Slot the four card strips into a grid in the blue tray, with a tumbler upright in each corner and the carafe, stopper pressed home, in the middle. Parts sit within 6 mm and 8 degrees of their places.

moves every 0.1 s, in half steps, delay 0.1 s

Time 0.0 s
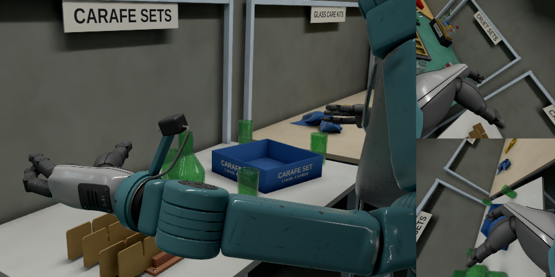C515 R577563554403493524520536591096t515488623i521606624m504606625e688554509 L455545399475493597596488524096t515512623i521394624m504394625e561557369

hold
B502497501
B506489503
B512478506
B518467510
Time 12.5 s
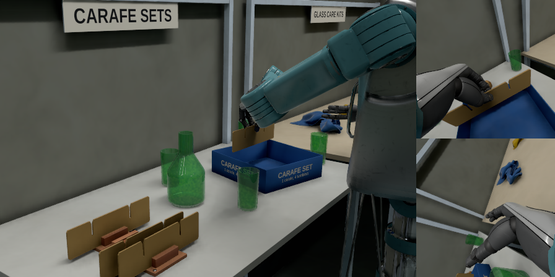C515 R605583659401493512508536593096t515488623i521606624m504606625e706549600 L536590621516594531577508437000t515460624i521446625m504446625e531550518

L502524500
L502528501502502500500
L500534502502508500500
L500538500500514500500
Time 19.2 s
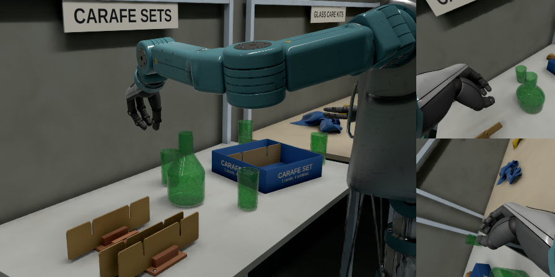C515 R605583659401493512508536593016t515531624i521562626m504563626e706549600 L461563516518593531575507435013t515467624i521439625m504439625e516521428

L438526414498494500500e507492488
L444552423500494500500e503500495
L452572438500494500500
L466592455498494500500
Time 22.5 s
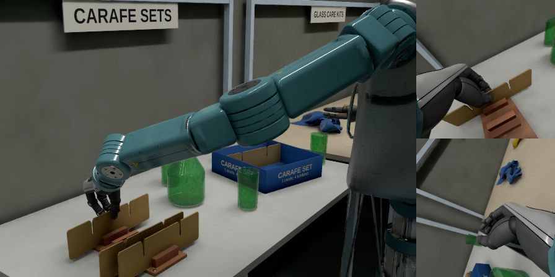C515 R605583659401493512508536593016t515531624i521562626m504563626e706549600 L444605493515594532581506442000t515460623i520447625m504447625e516537435

L500412502
L505396505i500507497
L513390511
L527400526
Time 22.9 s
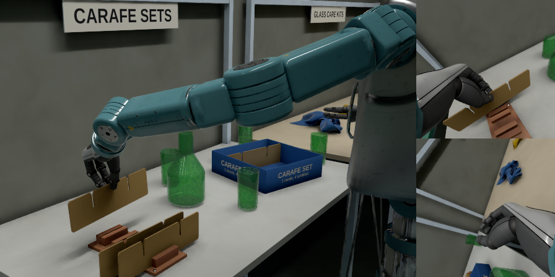C515 R605583659401493512508536593016t515531624i521562626m504563626e706549600 L445585494515594531581506442000t516461624i521447625m504448625e517526428

L545414542
L562438559500502500500
L573466571
L578488575e498490500
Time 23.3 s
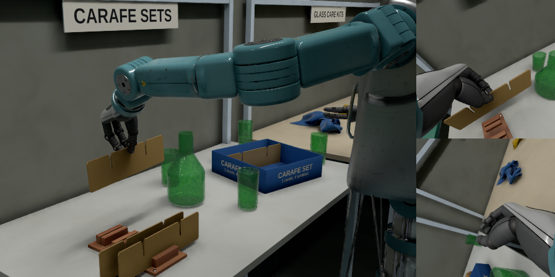C515 R605583659401493512508536593016t515531624i521562626m504563626e706549600 L457571506515594531580507441000t516461624i521447625m504448625e519520424

L579500577
L581506579
L583510578501502498500
L581510579
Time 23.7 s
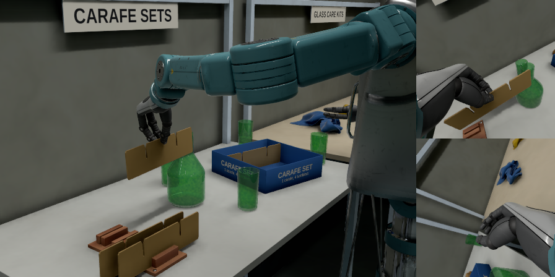C515 R605583659401493512508536593016t515531624i521562626m504563626e706549600 L473572521515594531580507441000t516461624i521447625m504448625e518521426

L579508577500502500500
L581508577500502500500
L581508577
L581510577
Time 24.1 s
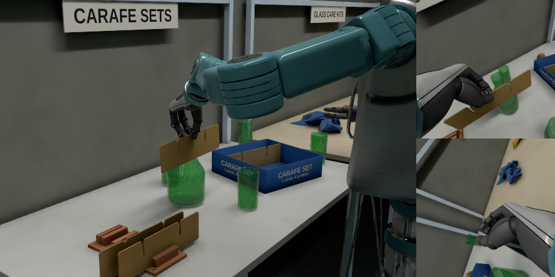C515 R605583659401493512509536593016t515531624i521562626m504563626e706549600 L490574537516594531579506439000t516461624i521447625m504448625e514527434

L581510577500502500500e481542573
L581510577e483540580
L581508579
L581508579500502500500
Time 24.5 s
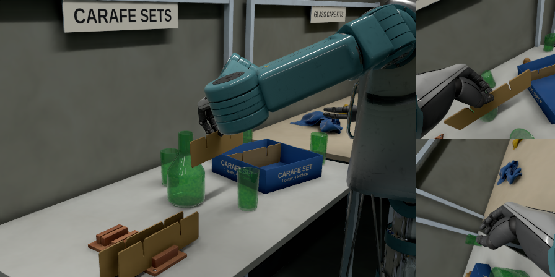C515 R605583659401493512509536593016t515531624i521562626m504563626e706549600 L509576556516594531579506439000t516461624i521447625m504448625e509539454

L581508577
L581510577
L581510577e515532603
L581508577500502500500t500490496i500505498m500503498e522524604
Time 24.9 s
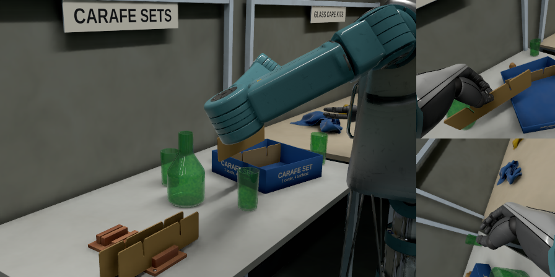C515 R605583659401493512509536593016t515531624i521562626m504563626e706549600 L524577571516594530578506438000t516461624i521447625m504448625e510547470

L581508577e531522601
L581508577e539520600
L581510577e544516596
L575520572502502500500e547516583
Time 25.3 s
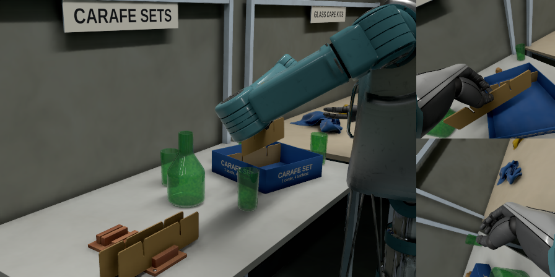C515 R605583659401493512509536593016t515531624i521562626m504563626e706549600 L543580590517594530578506438000t516460623i521447625m504448625e518552497

L565536562
L545548540500502500500
L521548518
L505536505
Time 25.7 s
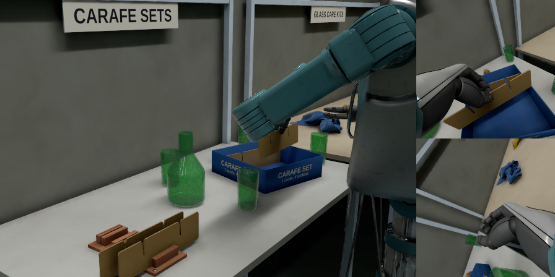C515 R605583659401493512509536593016t515531624i521562626m504563626e706549600 L553587599517594530577506437000t516460623i521447625m504448625e526555506

hold
hold
hold
hold
L498500499
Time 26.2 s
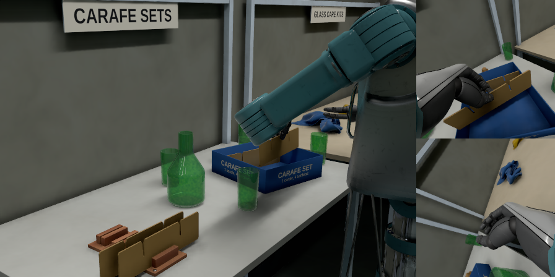C515 R605583659401493512508536593016t515531624i521562626m504563626e706549600 L553590599517594530577506437000t516460623i521447625m504448625e527557506

hold
hold
hold
L502500500501500506500
L504502499505500511500
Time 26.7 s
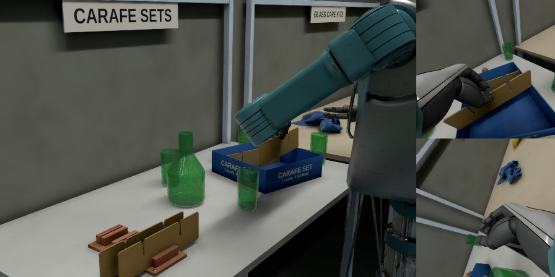C515 R605583659401493512508536593016t515531624i521562626m504563626e706549600 L553590599517594530577507437000t516460623i521447625m504448625e527557506

L506512499504502509500
L504524499501504504500
L500532500500510502500e495502489
L498536500500516500500e490500484
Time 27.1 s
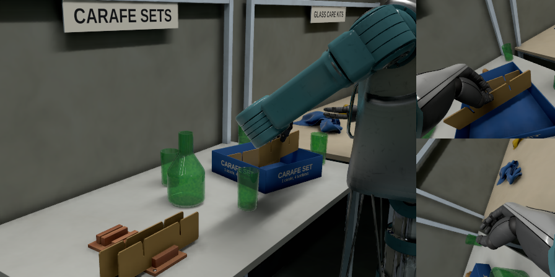C515 R605583659401493512508536593016t515531624i521562626m504563626e706549600 L554593599512594532576512436000t516460623i521447625m504448625e528559505

L498540499500522500500e487500481
L500544500500526500500i499506498e489500480
L500540500500524500500e490498484
L498534500500520500500t499491498
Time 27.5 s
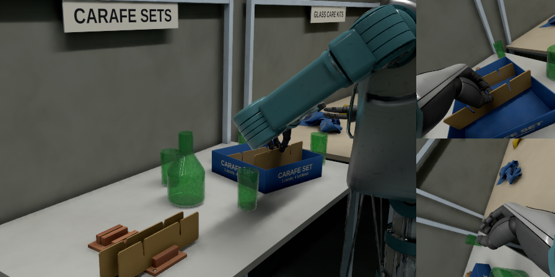C515 R605583659401493512508536593016t515531624i521562626m504563626e706549600 L553602599516594530565512425000t516460623i521447625m504448625e526559502

L498526500
L500518500500504500500
L500514500
L500508500
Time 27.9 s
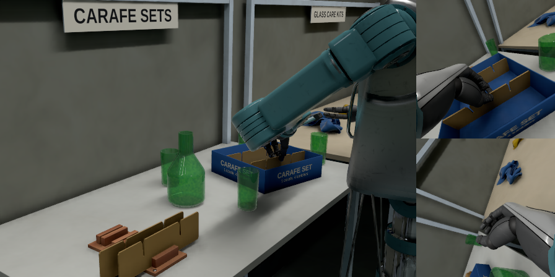C515 R605583659401493512508536593016t515531624i521562626m504563626e706549600 L553607599519594528558512419000t515461624i521447625m504447625e525559500

L500504500
hold
hold
L500500500498500499500
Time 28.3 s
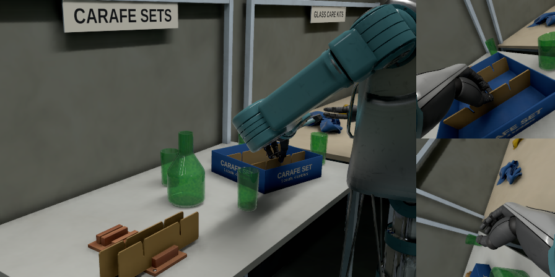C515 R605583659401493512508536593016t515531624i521562626m504563626e706549600 L553608599519594528558513419000t515460624i521447625m504447625e526559500

L500498500495502497500
hold
L500500502498500499500
L500502500
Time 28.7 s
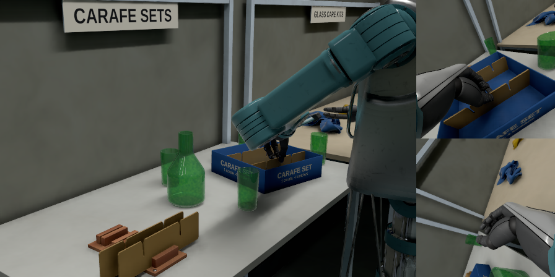C515 R605583659401493512508536593016t515531624i521562626m504563626e706549600 L553608599521594526557510418000t515460624i521447625m504447625e525558501

L500504500
hold
hold
L500500500498502499500
L500498502495502497500
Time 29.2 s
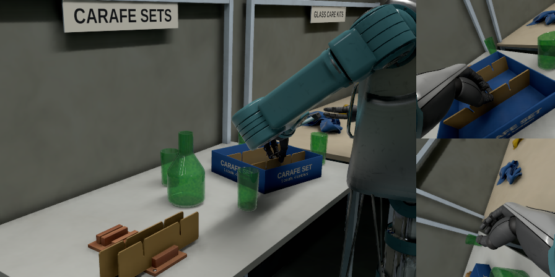C515 R605583659401493512508536593016t515531624i521562626m504563626e706549600 L553608599521594526557509418000t515460624i521447625m504447625e525558501

hold
L500500502498500499500
L500502500
L500504500
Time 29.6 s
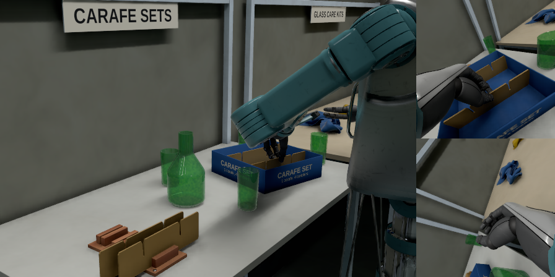C515 R605583659401493512508536593016t515531624i521562626m504563626e706549600 L553608599523595523557507418000t515461624i521447625m504447625e525557502

hold
hold
Lt500493497i500505498m500503499
Lt500498499i500502499m500501499
Lt500501500i500499500m500499500
Lt500501500i500498500m500498500
Lt500501500
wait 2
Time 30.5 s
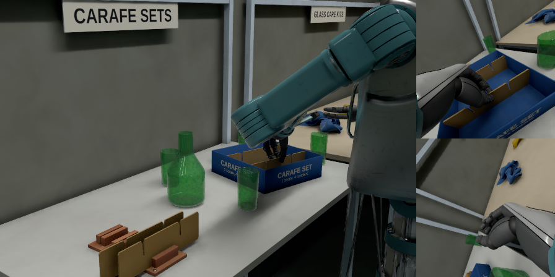C515 R605583659401493512508536593016t515531624i521562626m504563626e706549600 L553608599523595523557506418002t515462624i521445625m504446625e525558502

hold
Lt500502500i500498500m500498500
hold
Lt500501500m500498500
Lm500498500
hold
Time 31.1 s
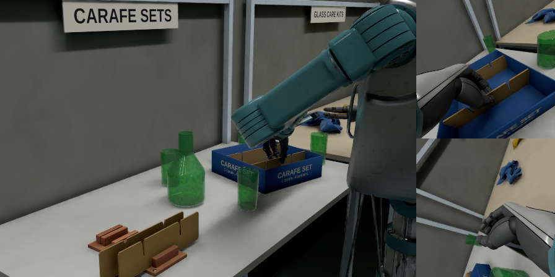C515 R605583659401493512508536593016t515531624i521562626m504563626e706549600 L553609599523595523557506418006t515464624i521443625m504444625e525558502

hold
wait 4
Lt500504500i500495500m500496500
hold
hold
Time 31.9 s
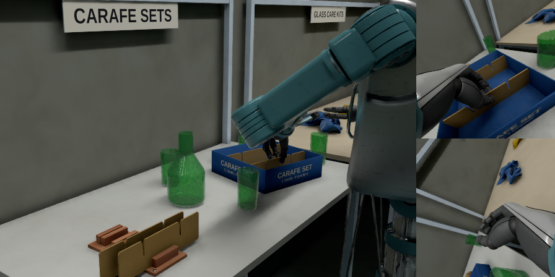C515 R605583659401493512508536593016t515531624i521562626m504563626e706549600 L553608599523595523557506418008t515464624i521442625m504442625e525558502

hold
hold
hold
Lt500496500i500504500m500504500
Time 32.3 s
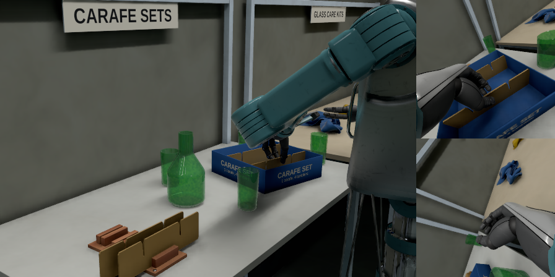C515 R605583659401493512508536593016t515531624i521562626m504563626e706549600 L553608599523595523557506418015t515468624i521438625m504438625e525558502

hold
Lt500496500m500505500
Lt500496500i500504500m500505500
Li500504500m500505500
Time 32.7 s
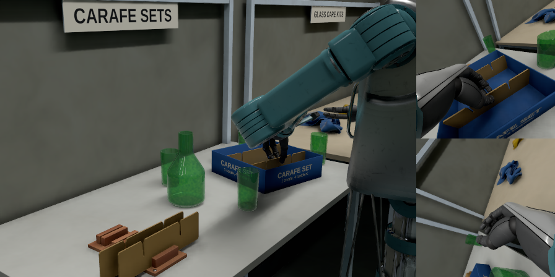C515 R605583659401493512508536593016t515531624i521562626m504563626e706549600 L553608599523595523557506418006t515463624i521442625m504443625e525558502

Lt500496500i500504500m500505500
Lt500496500i500504500m500505500
Lt500501500i500504500m501500500
Lt500498499i500501499m500501499
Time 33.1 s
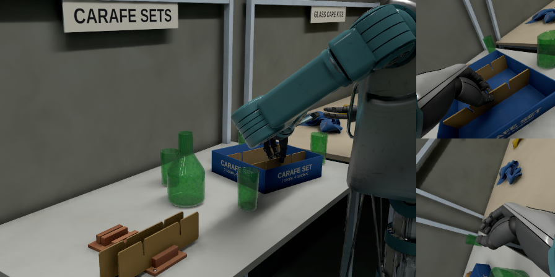C515 R605583659401493512508536593016t515531624i521562626m504563626e706549600 L553608599523595523557507418000t515462625i521446626m504447626e525558502

Lt500493497i500503498m500502498
Lt501488496i499504498m500504498
Lt501488496i499506498
hold
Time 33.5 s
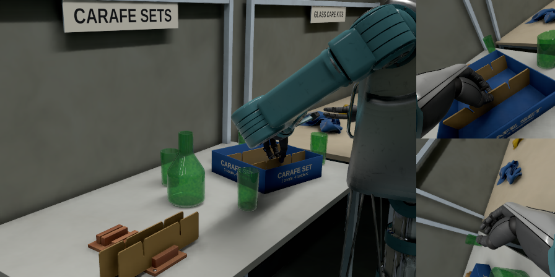C515 R605583659401493512508536593016t515531624i521562626m504563626e706549600 L553608599523595523557506418000t515460624i521446625m504447625e525558502

L500496500i500507497m501504498
L500494500
L498492500
L500494500
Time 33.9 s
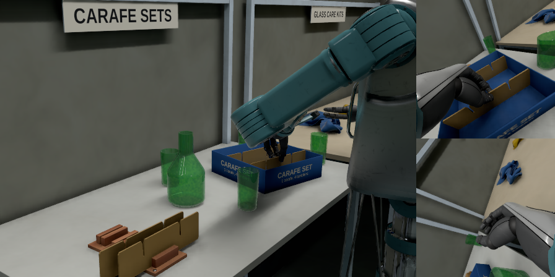C515 R605583659401493512508536593016t515531624i521562626m504563626e706549600 L553608599523595523557506418000t516460624i521446625m505447625e525557502

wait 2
L500500500
hold
L500502500
L502506500502500501500
L501510498
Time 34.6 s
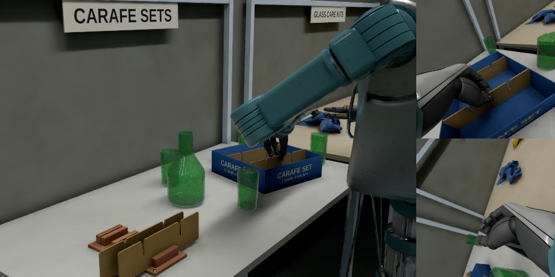C515 R605583659401493512508536593016t515531624i521562626m504563626e706549600 L553607599522595523557507418000t516460624i521446625m505447625e525557502

L501510498502500501500
L500508500
hold
hold
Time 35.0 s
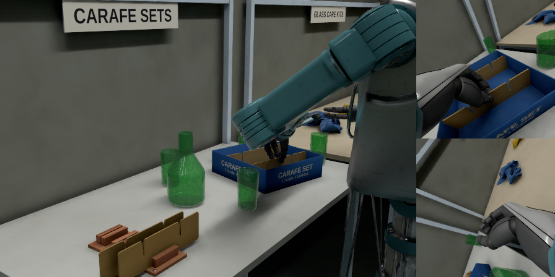C515 R605583659401493512508536593016t515531624i521562626m504563626e706549600 L554609599522594525557509418000t516460624i521446625m505447625e525558501

Lt501492497i499505498
Lt500497499i500502499m500501499
Lt500501500i500499500m500499500
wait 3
Lt500501500i500499500m500498500
Lt500502500
Li500498500
Lt500501500i500499500
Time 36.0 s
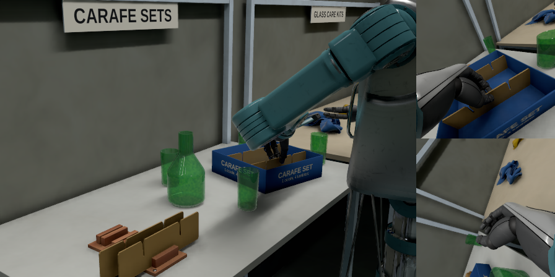C515 R605583659401493512508536593016t515531624i521562626m504563626e706549600 L554609599522595524557508418003t516462624i521444625m505445625e525559501

Lm500498500
hold
Lt500501500i500499500
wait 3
Lt500504500i500496500m499496500
hold
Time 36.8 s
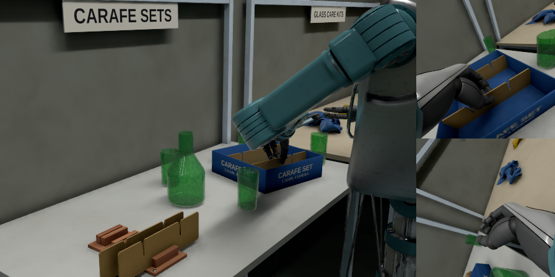C515 R605583659401493512508536593016t515531624i521562626m504563626e706549600 L554609599522595525557508418007t516464624i521442625m505442625e525559501

hold
hold
hold
hold
L500478500499500502500i500499500
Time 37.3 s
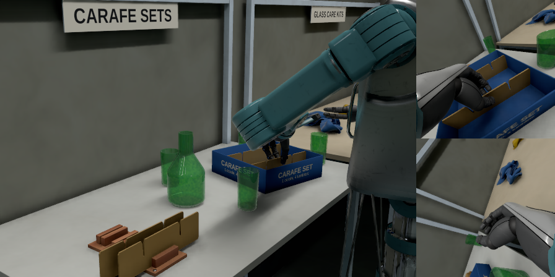C515 R605583659401493512508536593016t515531624i521562626m504563626e706549600 L554609599522595525557508418014t515468624i521439625m504439625e525559501

L497454497495498503500t500496500i499501500m500501500e484474512
L485434481493496506500t500499500i500500501e470464505
L471432460490494509500t500498500i500501500e464462488
L456452437490494509500t500494498i500504499m501503499e460470463
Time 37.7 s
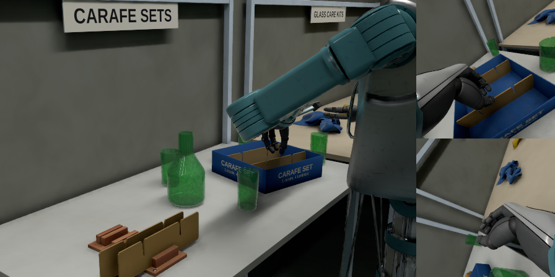C515 R605583659401493512508536593016t515531624i521562626m504563626e706549600 L551599596518596521558507419012t516466624i521439625m504439625e522554502

L443478419490494509500t500501500i500501500m501500500e458476438
L437492413490494509500e458480424
L437494411491494506500m500498501e466478420
L437494413491494506500i500499500e469474417
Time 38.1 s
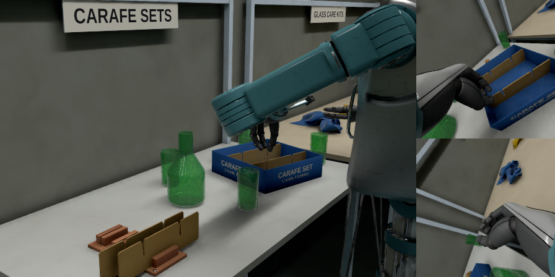C515 R605583659401493512508536593016t515531624i521562626m504563626e706549600 L539594579511598515561506421011t516466624i521440625m505440625e514549490

L437494413490494509500e474470418
L437494411490496509500
L437494411489496507500
L437494413489494507500
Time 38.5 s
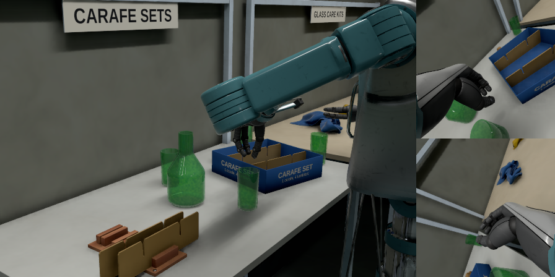C515 R605583659401493512508536593016t515531624i521562626m504563626e706549600 L524592557504600508564504424013t515467624i521439625m504439625e508541467

L437494413490494509500
L437494413492494508500e502458415
L437494411492494508500
L437494411489494507500
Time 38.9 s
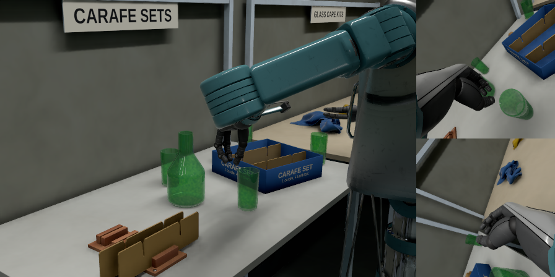C515 R605583659401493512508536593016t515531624i521562626m504563626e706549600 L512591540499600503567503426013t515467624i521439625m504439625e508535453

L437494413489494507500
L437494413492494508500
L437494413492494508500
L437494411490494509500
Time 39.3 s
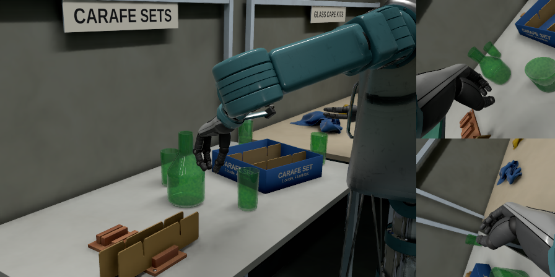C515 R605583659401493512508536593016t515531624i521562626m504563626e707549600 L499590521493600496570502429013t515467624i521439625m504439625e513527435

L437494411490494509500
L435494411492494508500
L437494413491494506500
L437496413489494507500
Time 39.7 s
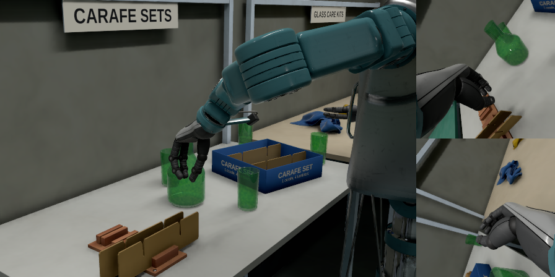C515 R605583659401493512508536593016t515531624i521562626m504563626e706549600 L485588501488599489573501432013t515467624i521439625m504439625e520519422

L437496413490494509500
L437498411492494508500
L440504414492494508500
L450532430490494509500
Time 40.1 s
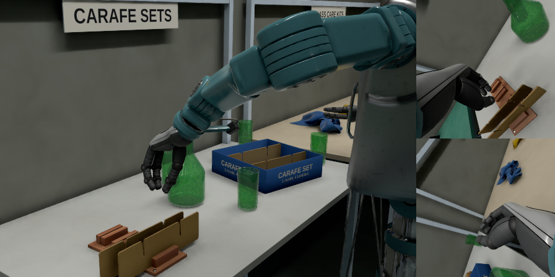C515 R605583659401493512508536593016t515531624i521562626m504563626e706549600 L472588482483597482576501435013t515467624i521439625m504439625e527513415

L463558451488494509500
L482562476492494508500
L494548493495496505500
L502526500
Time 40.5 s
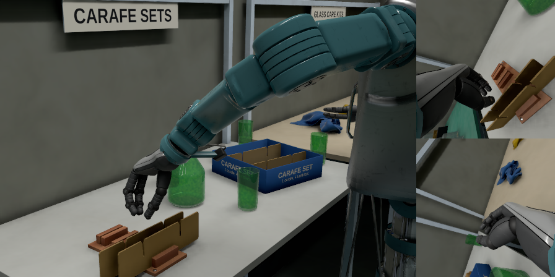C515 R605583659401493512508536593016t515531624i521562626m504563626e706549600 L465598473479594475578501438013t515467624i521439625m504439625e527514416

hold
hold
L500500500
L500502500
L502516500500500502500
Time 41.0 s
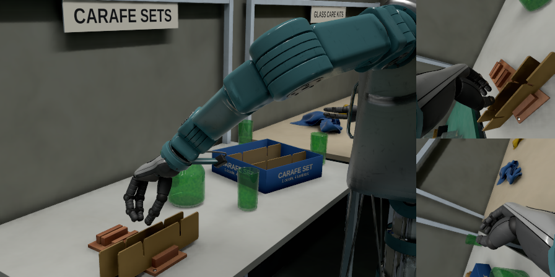C515 R605583659401493512508536593016t515531624i521562626m504563626e706549600 L465600473478594474579501438013t515467624i521439625m504439625e526516417

L503532497
L501538498
L500534500
L500520500
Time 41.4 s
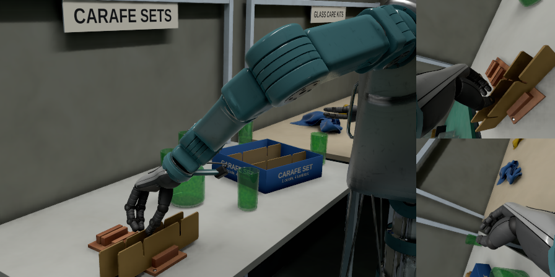C515 R605583659401493512508536593016t515531624i521562626m504563626e706549600 L466607472478594474579502438013t515467624i521439625m504439625e525518418

hold
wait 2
Lt500497501i500504500m500505500
hold
Lt500496500i500505500m500506500
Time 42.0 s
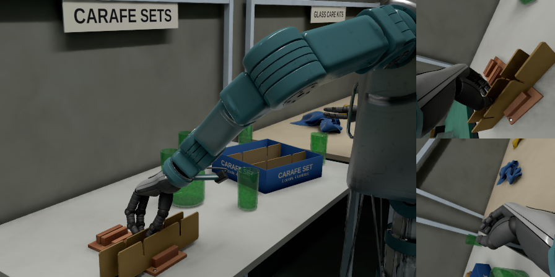C515 R605583659401493512508536593016t515531624i521562626m504563626e706549600 L466608472477594474579502438010t515466624i521441625m504441626e524519419

Lt500494500i500505500m500506500
Li500505500m500505500
Lt500495500i500505500m500504500
R493498496501498498500 L500488500t500497499i500501499m500501499
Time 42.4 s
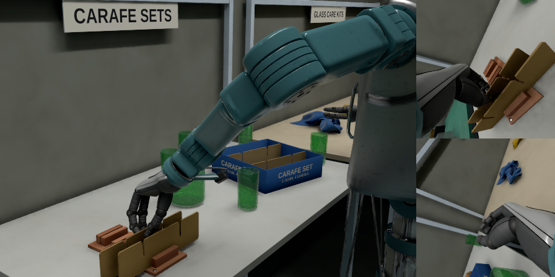C515 R605583659401493512508536593016t515531624i521562626m504563626e706549600 L466608472477594474579502438001t516462625i521445626m504446626e524519419

R480496484503490497500 L500470502t500493497i499503498m500502498
R460492471505482495500 L505452513505498497500t501488495i499506497m500503497
R442490459507474494500 L516442533514494490500
R433488453508468492500 L525446551521492485500i500508497m500505498
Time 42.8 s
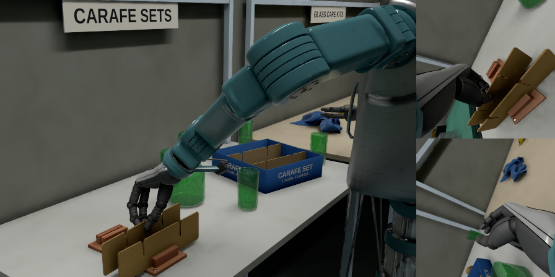C515 R600582655400495505503534594016t515531624i521562626m504563626e706549602 L466602473478594475579502439000t516460624i521446625m504447625e525517417

R427486448508466492500 L530460565526490481500
R423486447508464492500 L532472570528490479500
R423486447508464492500 L534478572530490478500
R423486447508464492500 L534478572530490478500
